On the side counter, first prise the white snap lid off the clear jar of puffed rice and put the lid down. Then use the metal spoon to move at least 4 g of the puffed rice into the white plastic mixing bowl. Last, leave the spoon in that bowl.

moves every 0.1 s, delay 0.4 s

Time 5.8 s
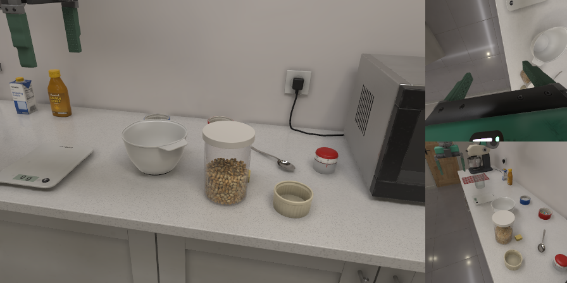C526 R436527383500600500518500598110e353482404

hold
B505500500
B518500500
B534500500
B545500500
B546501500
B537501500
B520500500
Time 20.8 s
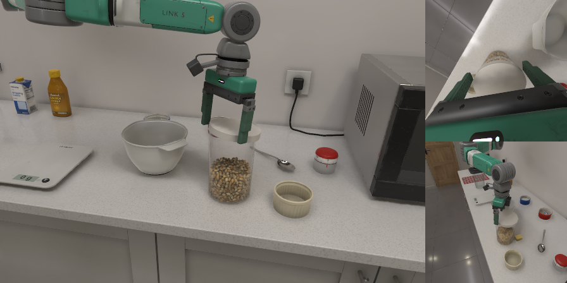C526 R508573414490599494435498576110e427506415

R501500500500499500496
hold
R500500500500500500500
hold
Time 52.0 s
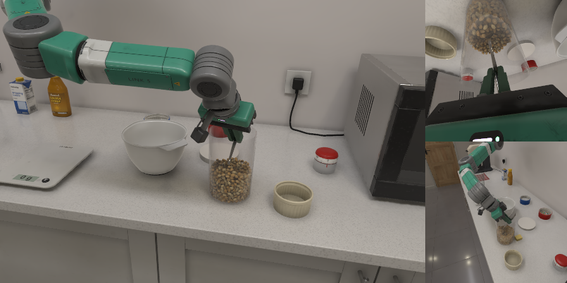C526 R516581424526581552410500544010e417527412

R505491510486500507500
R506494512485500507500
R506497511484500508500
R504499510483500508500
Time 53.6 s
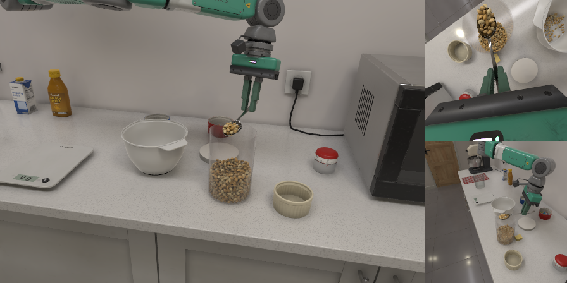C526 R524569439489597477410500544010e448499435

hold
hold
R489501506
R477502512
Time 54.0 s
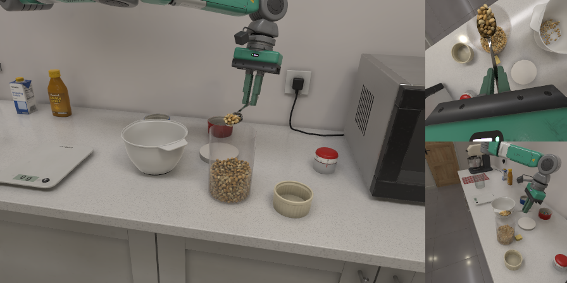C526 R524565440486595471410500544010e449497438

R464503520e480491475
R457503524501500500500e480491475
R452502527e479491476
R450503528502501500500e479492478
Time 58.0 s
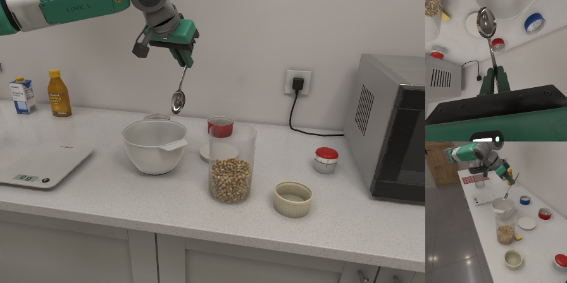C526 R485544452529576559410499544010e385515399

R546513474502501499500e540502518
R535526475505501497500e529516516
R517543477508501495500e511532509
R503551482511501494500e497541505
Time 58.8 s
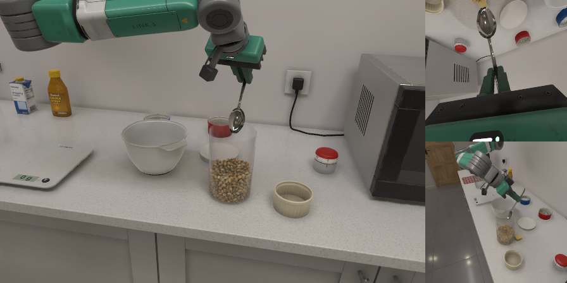C526 R520550432531570564410500543010e417515409

R497532492497500501500e501507504
R497523494491500503500
R498516495489500505500
R498514496489500506500
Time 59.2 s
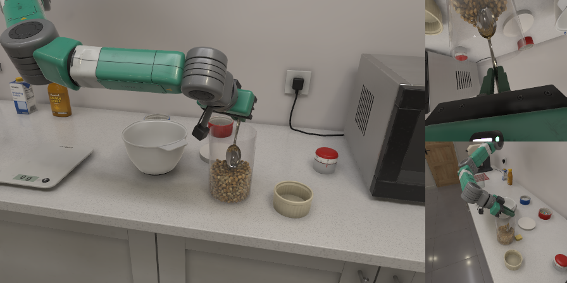C526 R518571428535560572410500544010e415531412

R499509496490501505500
R498504496490501504500
R499500497491500504500
R499498498491500504500
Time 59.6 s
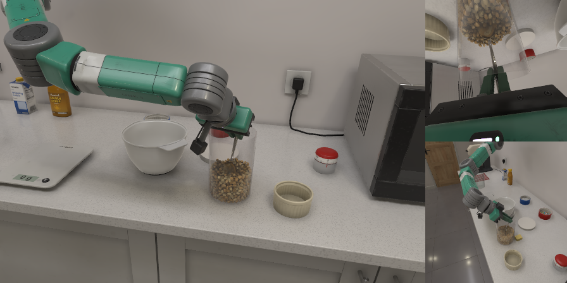C526 R517580425532568566410500544010e416532413

R501494502491500505500
R502490504490500505500
R503486507489499505500e508476498
R504483507488500505500
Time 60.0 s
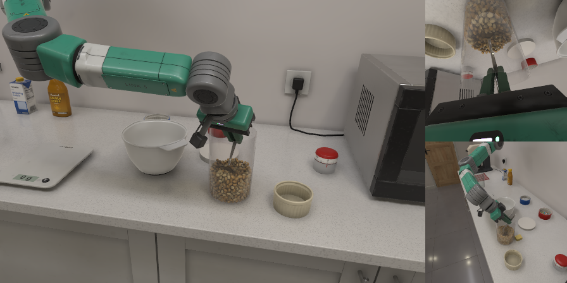C526 R516582424528578556410500544010e416529412

R504484508488500506500
R504487510488500506500
R505492510487500507500
R505494511485500507500
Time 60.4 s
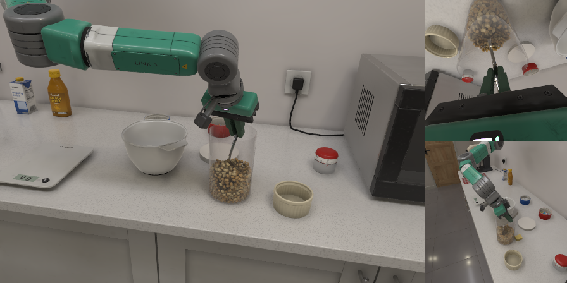C526 R517578425523585546410500544010e418522411

R506496511483500508500
R505498511483500508500
R505499511483500509500e526479520
R505500511482500509500
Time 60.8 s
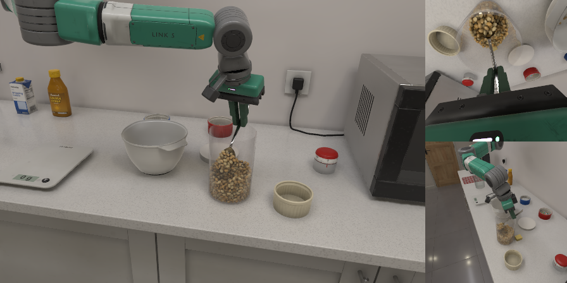C526 R519573429514595529410500545010e423513413

R506499511481500509500
R506499512481500509500
R505493512482500508500
R505486512483499508500
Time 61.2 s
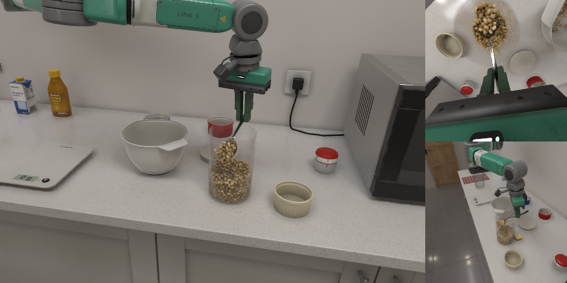C526 R521572433505599510410500545010e432506419

R505482509486500506500
R504484507490500505500
R501490503494500503500
R500496501
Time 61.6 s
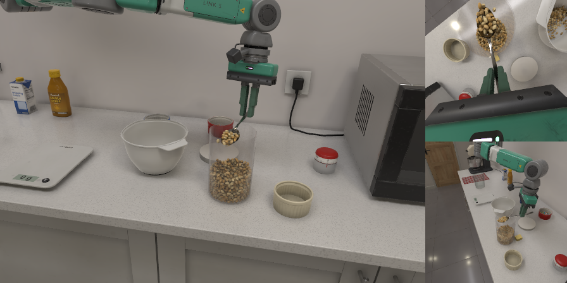C526 R523572437492599485410500545010e443501430

hold
hold
hold
hold
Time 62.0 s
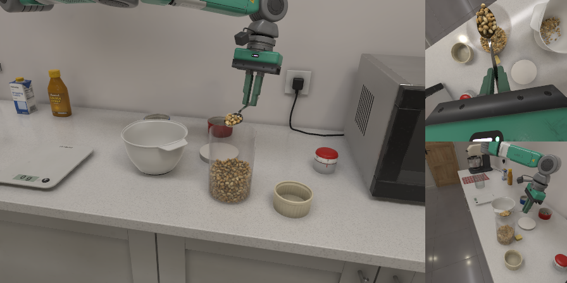C526 R524566440485595471410500544010e449497438

hold
R489501506e495494492
R477501513e486490482
R464502520501500500500e481489475
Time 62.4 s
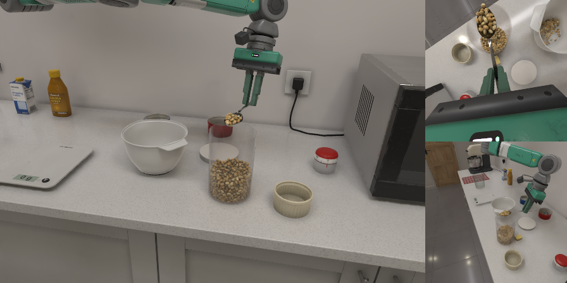C526 R524565440485594471410500544010e449497438

R457503525e478490474
R452503528e477491475
R450503528502500500500e480494478
R451504528504500499500e477495477
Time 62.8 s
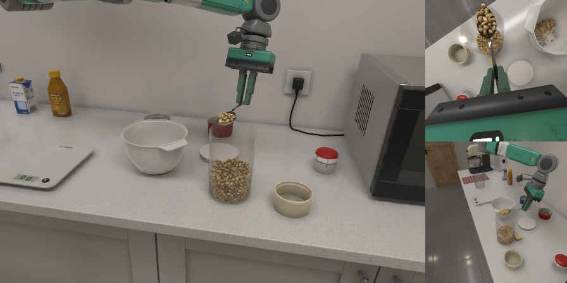C526 R519566443486594470410501544010e447495435

R451506527507501498500e475499476
R450508528511501496500e468503471
R451510526515500494500e462509468
R456510522518500493500
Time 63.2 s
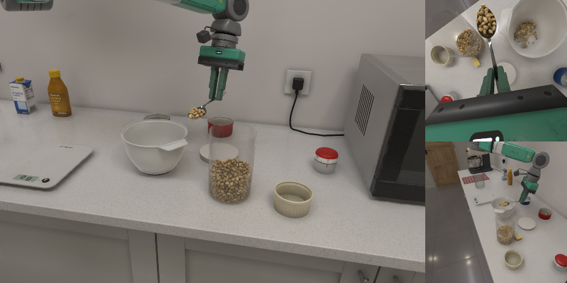C526 R501567454487595472410501544010e439492426

R463509517520500492500
R475504507520500492500
R485501499520500491500
R492499492519500491500
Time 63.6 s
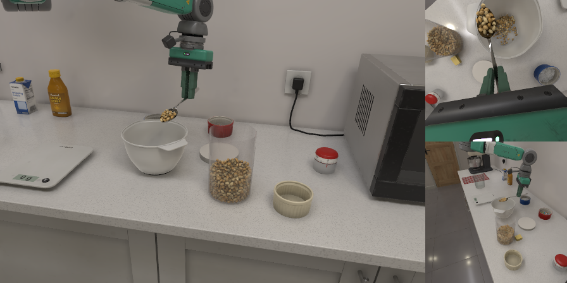C526 R485570463493598483410501544010e427492416

R493499490519500491500e447526483
R494499489519500491500e448528488
R495498488519500491500e449529492
R495498488519500491500
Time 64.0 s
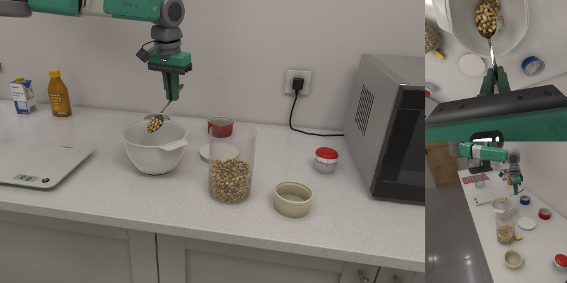C526 R473572467506599512410500544010e408501404

R495497488518500491500
R495496489517500492500
R495496489516500492500
R497497491514500494500
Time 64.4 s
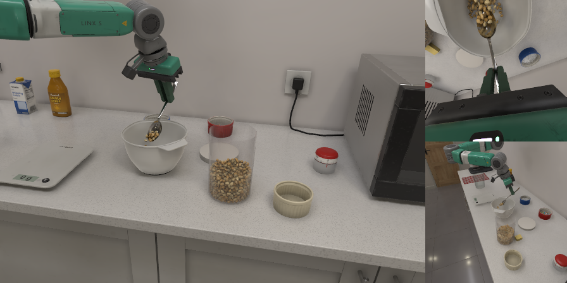C526 R471571463518591537410500544010e387512399

R497498494510500496500
R499499497505500498500
hold
hold
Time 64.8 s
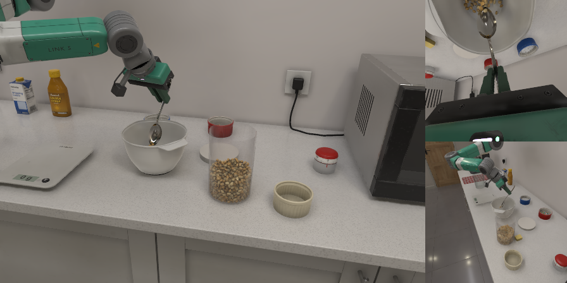C526 R469570459527580554410500544010e371525401

hold
hold
R506489499
R512476498e513483494
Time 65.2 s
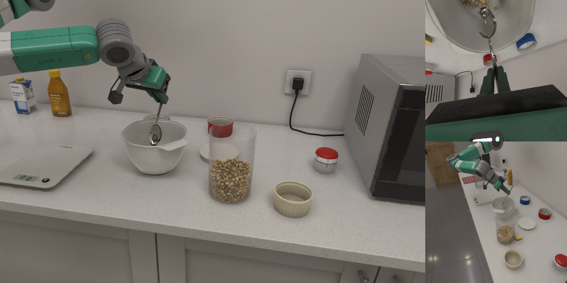C526 R468570457530573561410500544010e366531403

R520461496499500501500
R524453495498500501500
R530449493
R534453490498500500500e535470497
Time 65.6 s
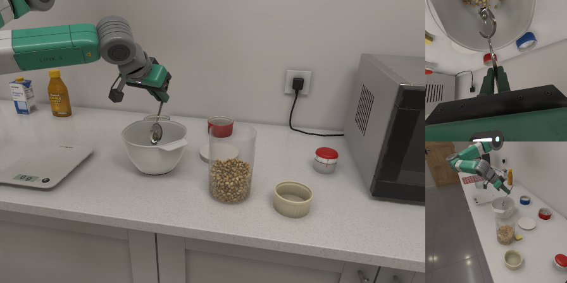C526 R470567457530573561410500544010e367530402

R542464485e542473501
R549476481499500500500e544478504
R554487477499501501500
R554494475498501500500
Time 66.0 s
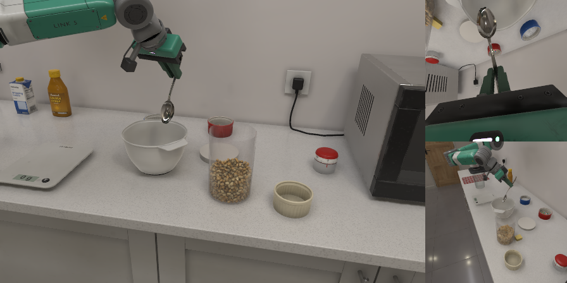C526 R480549454529575559410500544010e378519399

R555497474498501500500e551492516
R554501474e550493519
R547513474502501499500e543503519
R536528474505501497500e530517516
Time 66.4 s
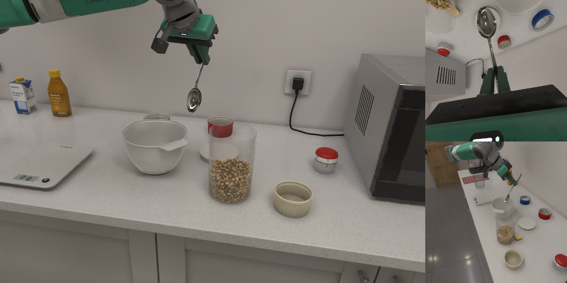C526 R498540447528576558410499544010e395511400

R517543478509501495500e512532509
R503552482511501494500e497540504
R494556485511500494500
R493555486510500495500
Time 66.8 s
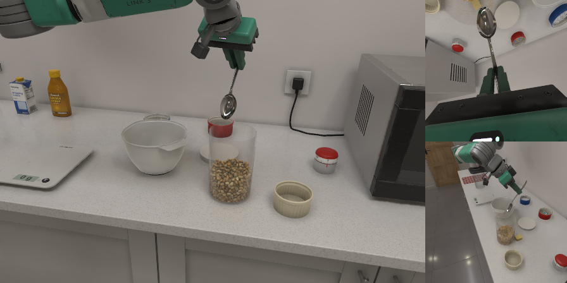C526 R516541438528576559410499544010e414509407

R495549489507500497500
R495544491
R496533493496500501500e500508503
R497523494491500503500
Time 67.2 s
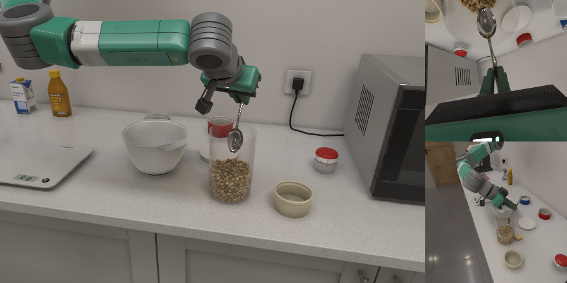C526 R519561430534564569410500544010e416523410

R498516494489500505500
R499514495489501505500
R499509497490501505500
R498504496491500505500
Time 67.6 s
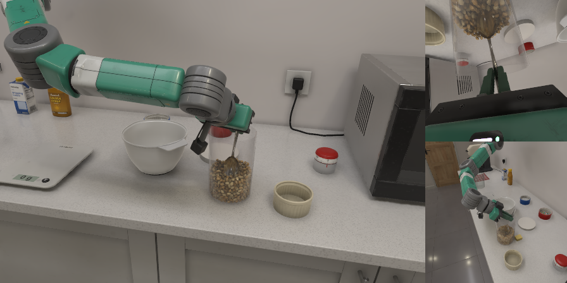C526 R517577426535562570410500544010e416533413

R498501497491500504500
R499498498491500504500
R501493501490500505500
R502488504489500505500e507478497
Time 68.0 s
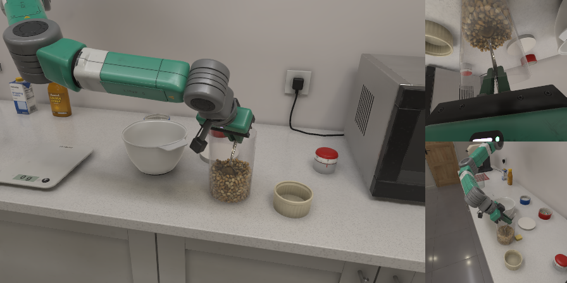C526 R517582425530573561410500545010e416530412

R504484507489500505500e508475498
R503484507489500505500
R504485509489500506500
R504488509488499506500
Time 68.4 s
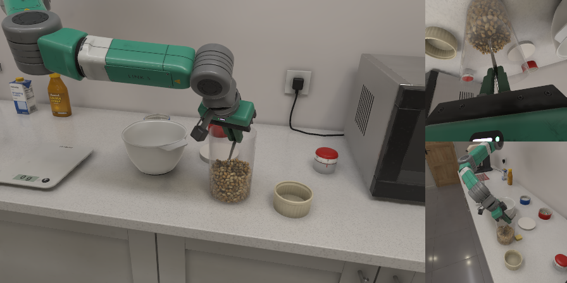C526 R516580424525582551410500544010e417526411

R505491510486500507500
R505494511485500507500
R506496512483500508500
R505499510483499508500
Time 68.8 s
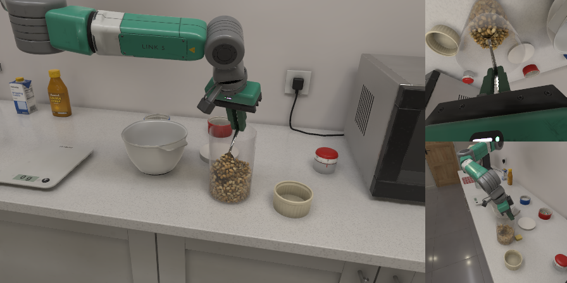C526 R518575427520590539411500545010e420517411

R506499511482500508500e526479520
R505500511482500509500e526481524
R505499511482500509500e527483527
R506499512481500509500
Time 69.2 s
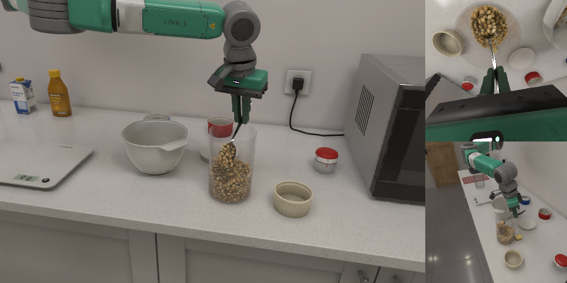C526 R520572431511597521410500544010e427509415

R506493512481500509500
R506486512483500508500
R504482509486500506500
R503483507490500505500
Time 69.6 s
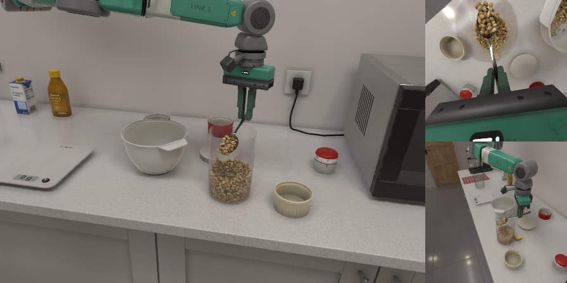C526 R522572436497600495410500544010e438502424

R501490504
R501496502498500501500
hold
hold
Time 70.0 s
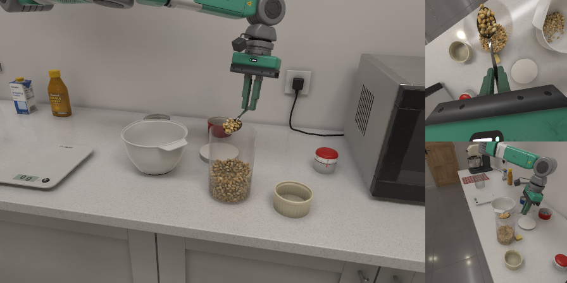C526 R524567440487596474410500544010e447498436

hold
hold
hold
hold
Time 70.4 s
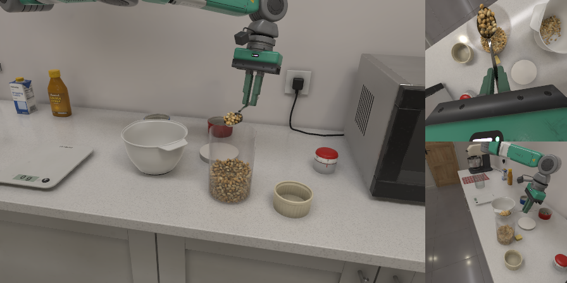C526 R524565441486595471410500544010e449497439

R489500506
R476501513e487491482
R462502521e480487475
R454503525501500500500e479488474
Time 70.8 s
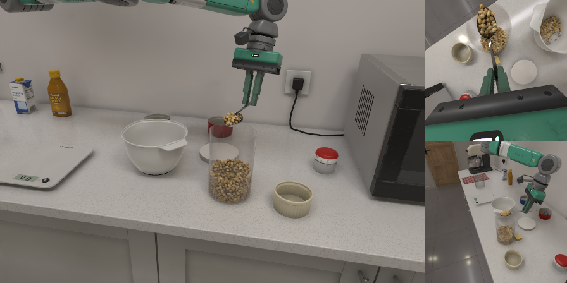C526 R524566440486595471410500544010e449497439

R450504528e477488475
R449504529503500500500e479491478
R449505530505500499500e477496477
R447506529509501498500e472500473
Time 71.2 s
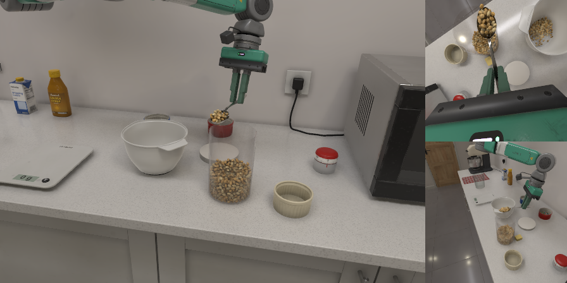C526 R517566445486595470410501544010e445494433

R448509528513501495500e465504469
R451511527517500493500e459511466
R457511521519500492500e453516465
R466507514521500492500
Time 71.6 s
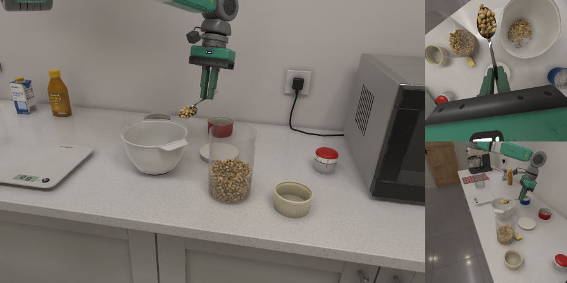C526 R495568458489596474410501544010e436490424

R478503503521500492500
R488500495520500491500
R493499489520500491500
R495498489520500490500
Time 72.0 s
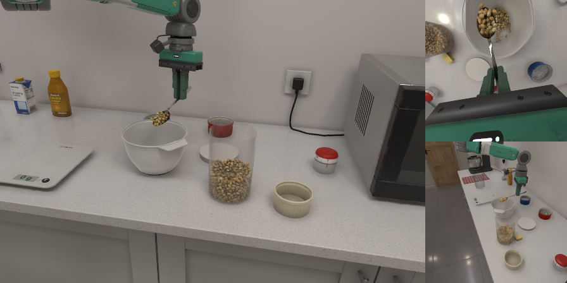C526 R477572467499600495410501544010e421493411

R495498488520500490500e446531489
R494498488519500491500
R494497488519500491500
R494497488519500491500
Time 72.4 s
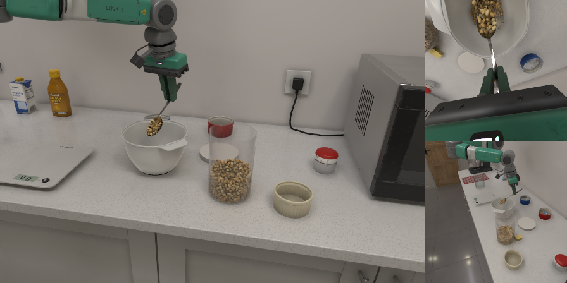C526 R473572466509598519410500544010e400503402

R495501489517500492500
R496507491512500495500
R499518497501500500500
R502528502490500505500e517490497
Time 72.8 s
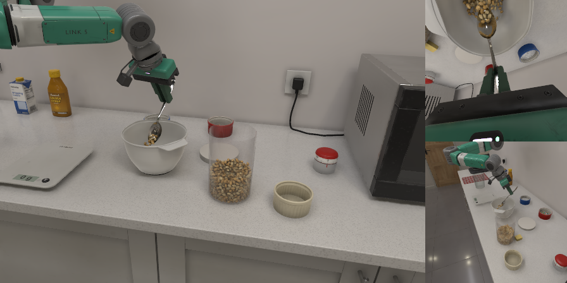C526 R470571461523586546410500544010e380516399

R503533505484500507500
R503531505484500507500
R501525504487500506500
R501519502490500505500
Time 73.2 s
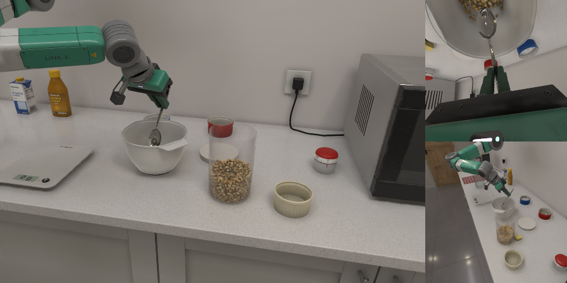C526 R469575458527579555410500544010e369527401

R500516501492500504500
R500514500493500503500
R500514500493500503500
R500512500494501502500e514496502
